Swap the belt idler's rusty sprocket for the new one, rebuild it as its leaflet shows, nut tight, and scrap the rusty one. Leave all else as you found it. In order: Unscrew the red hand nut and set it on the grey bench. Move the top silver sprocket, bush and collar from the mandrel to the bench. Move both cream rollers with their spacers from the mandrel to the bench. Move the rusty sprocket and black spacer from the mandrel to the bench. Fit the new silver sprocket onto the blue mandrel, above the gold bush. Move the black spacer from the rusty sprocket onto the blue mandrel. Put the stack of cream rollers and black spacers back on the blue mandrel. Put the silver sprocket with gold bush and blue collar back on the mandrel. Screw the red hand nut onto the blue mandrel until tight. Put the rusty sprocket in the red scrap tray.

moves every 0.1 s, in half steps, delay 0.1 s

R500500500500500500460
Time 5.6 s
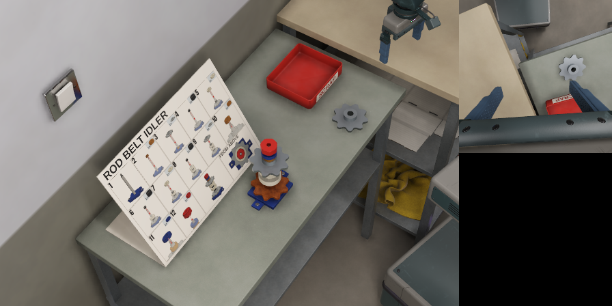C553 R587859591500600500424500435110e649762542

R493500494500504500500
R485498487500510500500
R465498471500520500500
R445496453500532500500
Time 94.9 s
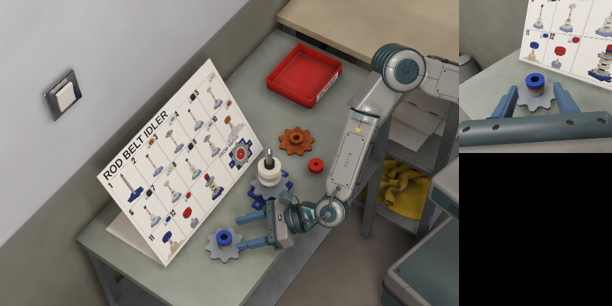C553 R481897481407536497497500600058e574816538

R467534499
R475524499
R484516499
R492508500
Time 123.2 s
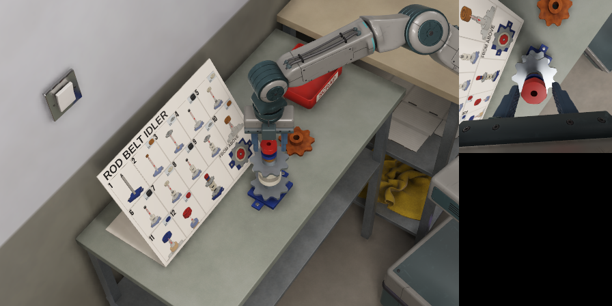C553 R502864520500600500600500508054e585799549

R502500501502384501500
R502500501502384501500
R500502500500386500500
R500502500500394500500
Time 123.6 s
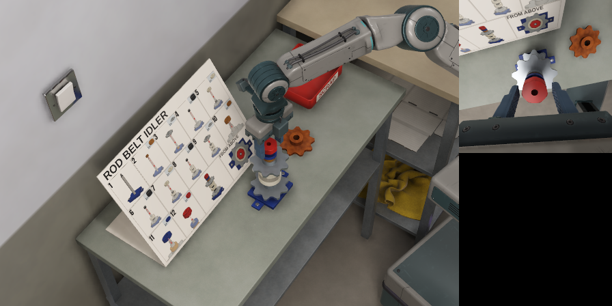C553 R502864520500600500561500579054e584802553

R499498502500430500500e494514513
hold
R500500500
hold
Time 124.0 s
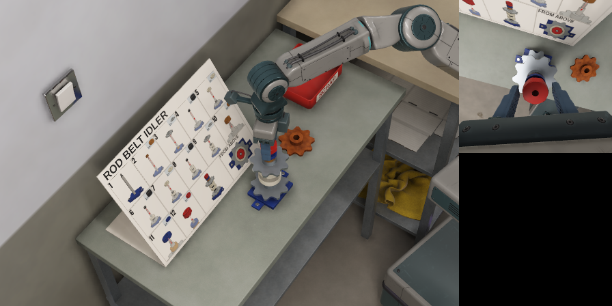C553 R502864520500600500524500597054e583805556

R502500501500508500470
R500500500500546500500
R500500500500588500500
R500498500500612500500
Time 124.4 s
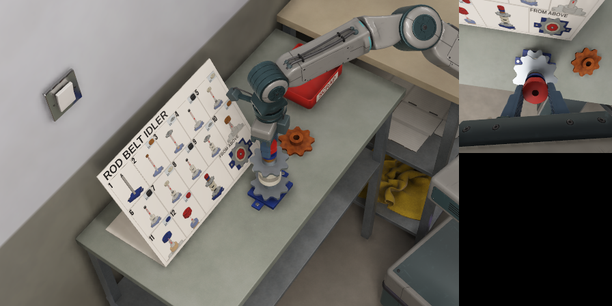C553 R502864520500600500545500589038e583804555

R500498500500616500500
R502498501499616502500
R501498502499616502500e506486487
R501498502500616500500
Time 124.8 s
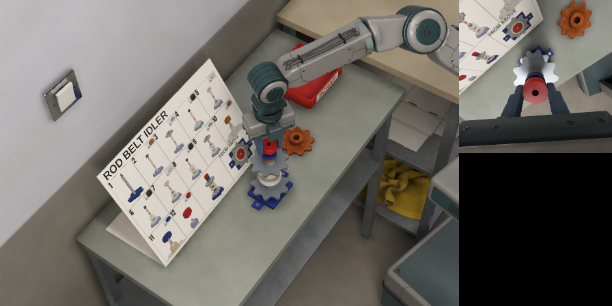C553 R502864519500600500593500537038e585801551

R503498503500616500500
R504498501499616502500
R506498502499616502500
R506498502499616502500
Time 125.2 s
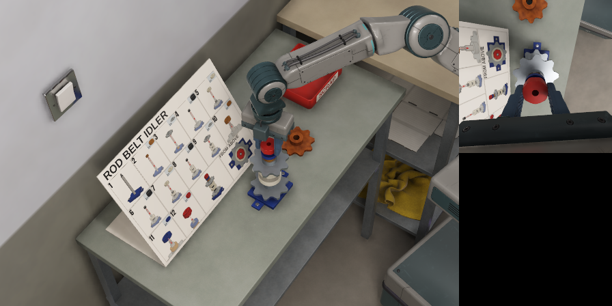C553 R502864519500600500590500456038e585798547

R506498502500616500500
R508498502500616500500
R508498500500616500500
R508498500500616500500
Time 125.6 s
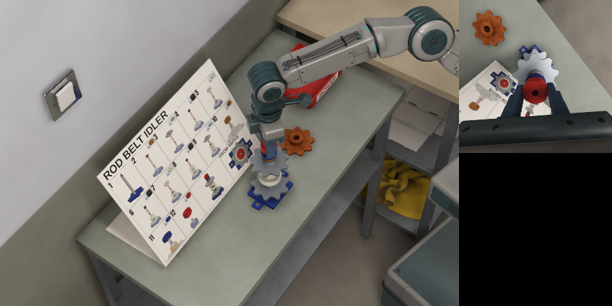C553 R501864520499600500517500402038e587796543

R509498498501614498500e503494482
R507498498499614498500
R507498496498616499500
R505496497498616499500
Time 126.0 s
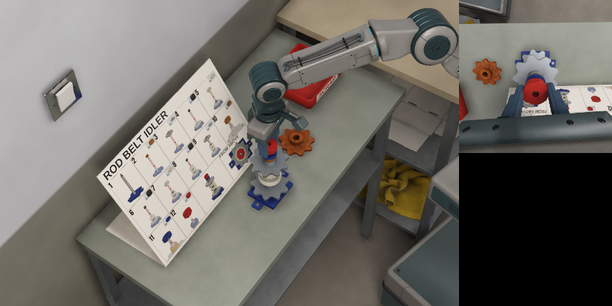C553 R502864520500600500439500421037e588794539

R505496497498616499500
R505496497498614501500
R503496497498614501500
R503496497498616501500
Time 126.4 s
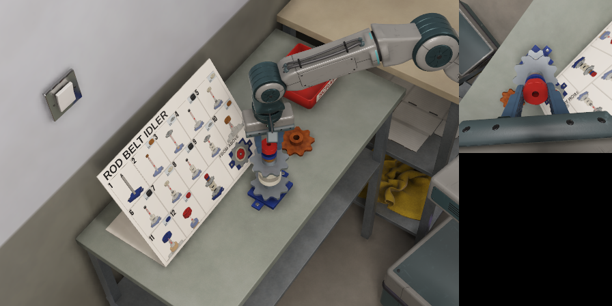C553 R502864520500600501400500492037e588793534

R503496497498616501500
R503496497499616502500
R503496497499608502500
R503496497499570502500
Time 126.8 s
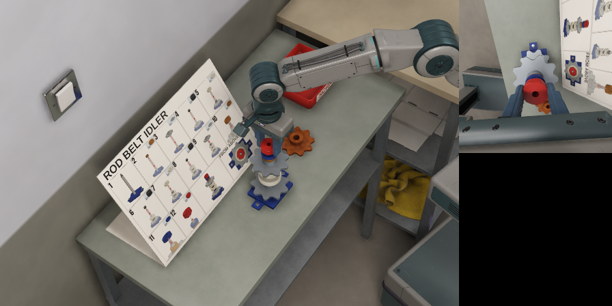C553 R502864520501600500427501568036e589793529

hold
R503496497499504502500
hold
R502498501500500500500
hold
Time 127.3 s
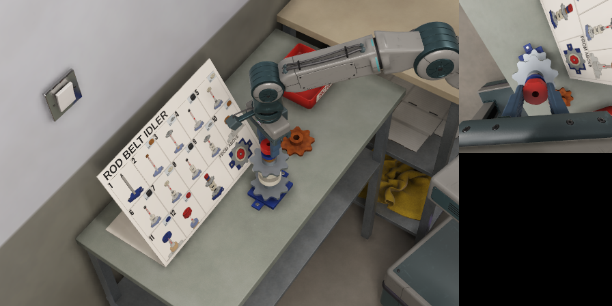C553 R502864520501600500443501582036e589793527

hold
hold
R502498501500500500500
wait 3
R502498501500490500518
R502498499499452502500
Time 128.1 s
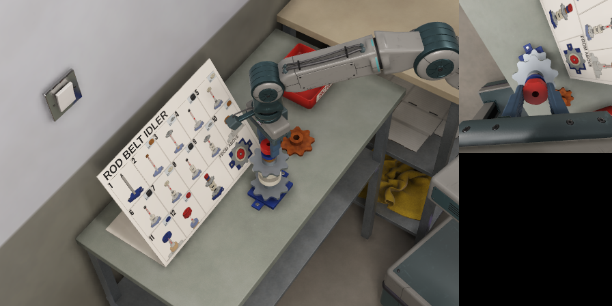C553 R502864520501600500444501583036e589793527

R503498497499410502500
R501498498502388501500
R500500500502384501500
R500500500500384500500
